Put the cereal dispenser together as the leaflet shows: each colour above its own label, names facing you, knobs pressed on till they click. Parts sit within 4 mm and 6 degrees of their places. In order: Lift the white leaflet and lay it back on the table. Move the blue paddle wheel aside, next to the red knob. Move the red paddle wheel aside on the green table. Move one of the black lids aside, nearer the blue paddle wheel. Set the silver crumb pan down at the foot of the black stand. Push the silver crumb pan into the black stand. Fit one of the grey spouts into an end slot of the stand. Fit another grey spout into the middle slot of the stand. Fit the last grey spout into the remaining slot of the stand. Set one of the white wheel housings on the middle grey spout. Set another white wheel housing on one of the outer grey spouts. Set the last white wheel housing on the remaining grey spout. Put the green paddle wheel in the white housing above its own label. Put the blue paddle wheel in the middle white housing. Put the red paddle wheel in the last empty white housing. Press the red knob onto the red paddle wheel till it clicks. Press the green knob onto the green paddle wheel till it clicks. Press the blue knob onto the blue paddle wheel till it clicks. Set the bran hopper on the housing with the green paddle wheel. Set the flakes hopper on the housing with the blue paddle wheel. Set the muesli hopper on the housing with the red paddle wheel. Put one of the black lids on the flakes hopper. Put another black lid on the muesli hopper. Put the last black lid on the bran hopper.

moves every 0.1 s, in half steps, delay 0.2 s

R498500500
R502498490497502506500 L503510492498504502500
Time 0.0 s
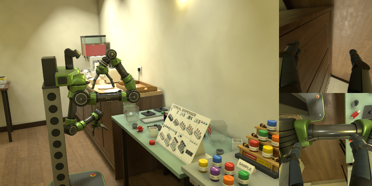C512 R431583701500600500595500531126t500425646i512574647m488574647e482605715 L388732862521588543409533477126t500575645i512426647m488426647e339690775

R506496475494502513500 L511526480491512505500
R513494456488506526500 L520548463485520508500
R519492436484508536500 L527568448478530511500
R523490423483508544500 L531582436475534514500
R526490413482508548500 L528588430473538516500
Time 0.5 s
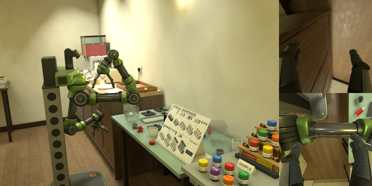C512 R432582696489599495595512529126t500425646i512574647m488574647e483610708 L390738857521591536406529482126t500575645i512426647m488426647e338690776

R525490409484508550500 L524588425471538516500
R525490407486508550500 L519586422471538516500
R524492405490508551500 L513582421471538516500
R522494402494506552500 L507578420473538516500
R518496404496506552500 L511564421475540514500
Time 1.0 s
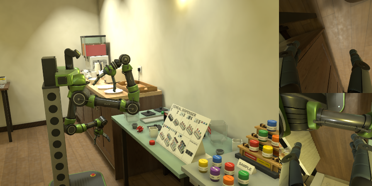C512 R437580676454588487585548520126t500425646i512574647m488574647e481624689 L395757841516598511401516505126t500575645i512426647m488426647e336691781

R513496409498506552500 L521546422478544509500
R503494421498504552500 L534522427484546501500
R495492434498504552500 L546500430487548496500
R487492445500502553500 L551486433489550492500
R483492453500502553500 L555478434491550490500
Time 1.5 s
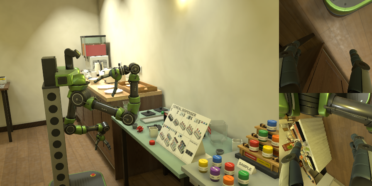C512 R439579661428569488567573517126t500425646i512574647m488574647e475638674 L400764827513599496405513529126t500575645i512426647m488426647e334691785

R483492455500502553500 L554476432492550489500
R485492455500502553500 L550474429492550489500
R489492456501502553500 L544474426492548489500
R491494454503502553500 L541474424489548490500
R495494455503502553500 L535474421489548490500
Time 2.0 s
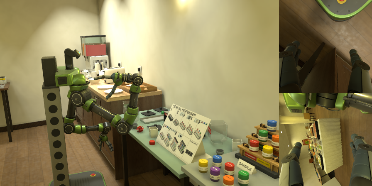C512 R436577652409540489538591516126t500425646i512574647m488574647e466652669 L410759814516598486421521557126t500575645i512426647m488426647e332691791

R498494453505500554500 L531474420489550490500
R501496454505500554500 L526472417491550490500
R504496452507500554500 L520472416491550492500
R506500450508498552500 L516472413491550492500
R508504451510498552500 L512472413489548492500
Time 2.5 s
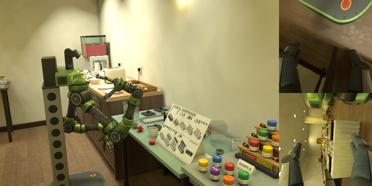C512 R436575642400502491500598520126t500425646i512574647m488574647e454665667 L417754796515596475447529580126t500575645i512426647m488426647e331691796

R512508449510498552500 L509474420491544492500
R515510448512498553500 L507478432491538494500
R517512446512498553500 L504484452494528497500
R517514446512496553500
R516516452511496546500
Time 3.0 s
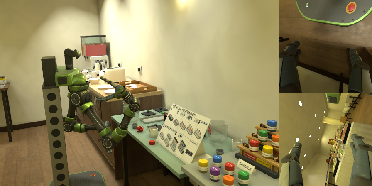C512 R439576632406468489466590526126t500425646i512574647m488574647e440676667 L418749783510594467471535589126t500575645i512426647m488426647e333691801

R513514460510496540500
R509510471508498528500
hold
hold
hold
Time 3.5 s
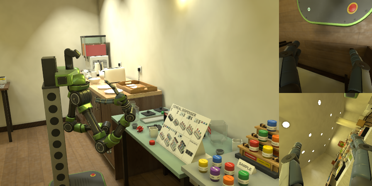C512 R442578625415449485447579530126t500425646i512574647m488574647e429683669 L418749782510594466472535589126t500575645i512426647m488426647e333691801

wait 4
R495496503
hold
hold
R496496501
hold
hold
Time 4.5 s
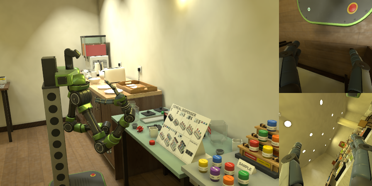C512 R442578625415449485447579530126t500425646i512574647m488574647e429683669 L418749782510594466472535589126t500575645i512426647m488426647e333691801

hold
L500498500
R498492502 L500492500
R498484502e498486502 L500484500e498484500
R498472502e498474502 L498472500e498470500
R496458501e495458503 L498460502e498456500
R496446501500500500500e498450502 L498448502e498448500
R496434501e502442498 L498436502e498444500
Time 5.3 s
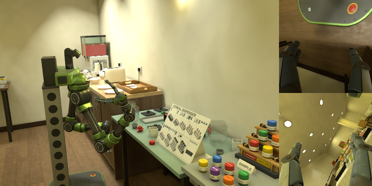C512 R442575625415449485447579530126t500425646i512574647m488574647e429680669 L418746782510593466472535589126t500575645i512426647m488426647e333688801

R498426502e507438497 L500428500e498442500
R498430502e505438497 L500430500e498440500
R498434502e502440500 L500436500e500440500
R498440502e498442502 L498440500e498440500
R498440502e498442502 L498440502e498440500
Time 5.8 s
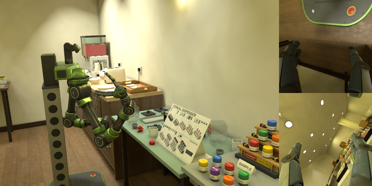C512 R442562625415449485447579530126t500425646i512574647m488574647e430668668 L418733782510593466472536589126t500575645i512426647m488426647e333677801

R498438502e500442500 L498438502e498440500
R496440501e498442502 L498440502e498440500
R496438501e500442500 L498440500e498440500
R496440501e498442502 L498442500e498440500
R498440502e500442502 L500440500e500440500
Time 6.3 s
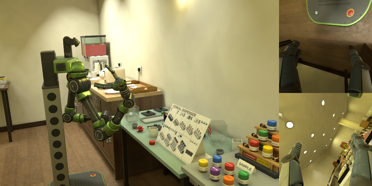C512 R442551625415449485447579530126t500425646i512574647m488574647e430657668 L418722782510593466472535589126t500575645i512426647m488426647e333665801

R498438502e500440500 L500440500e500440500
R498438502e500440500 L500438502e498440500
R498438502e500440500 L498438502e498440500
R496438501e500442500 L498440502e498440500
R496440501e498442502 L498442500e498440500
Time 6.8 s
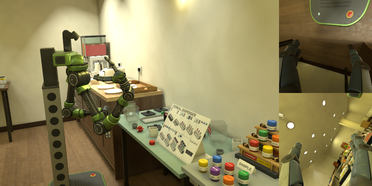C512 R442540625415449485447579530126t500425646i512574647m488574647e430645668 L418711782510593466472535589126t500575645i512426647m488426647e333654801

R496440501e498442502 L498442500e498440500
R498438502e500440500 L498440500e498440500
R498438502e500440500 L500438500e498440500
R498438502e500440500 L500440502e498440500
R496442501e498442502 L500442502e498440500
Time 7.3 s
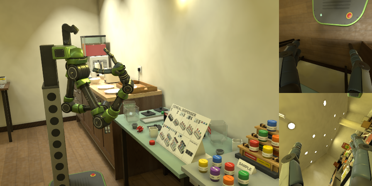C512 R442529625415449485447579530126t500425646i512574647m488574647e430633668 L418700782510593466472535589126t500575645i512426647m488426647e333642801

R496448501e493446505 L498450502e498440500
R496460501e491454505 L498460500e498448500
R496472501e493468505 L498472500e498462500
hold
hold
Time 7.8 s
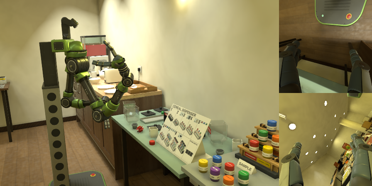C512 R442518625415449484447579530126t500425646i512574647m488574647e429624669 L418689782510593466472535589126t500575645i512426647m488426647e333632801

R498494502
hold
L498498502
hold
hold
